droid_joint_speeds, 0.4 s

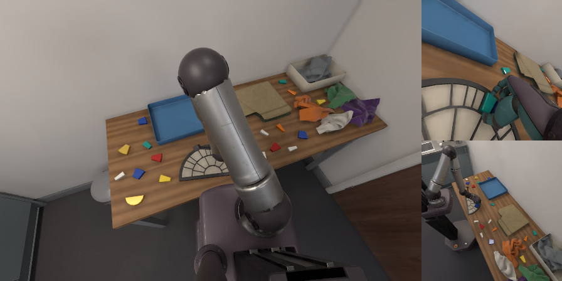R joints -33 49 -11 136 21 -38 16, 394 86 26, 0 0 -100, 99 -15 0, 28, tips 15 17 125, 15 75 126, 6 44 63, -10 43 56, -22 42 51. Torso joints 755. Base. Camera 8 151 803, 49 -4 -87, -7 -100 0

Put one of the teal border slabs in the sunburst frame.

[0.00, 0.00, 0.00, 0.00, 0.00, 0.00, 0.00, 0.61, 0.000, -0.028, 0.000, 0.000, 0.031, 0.000, 0.000, -0.003, 0.012, 0.000, -0.006, 0.011, 0.001, -0.003, 0.008, 0.000, 0.000, 0.000, 0.000]
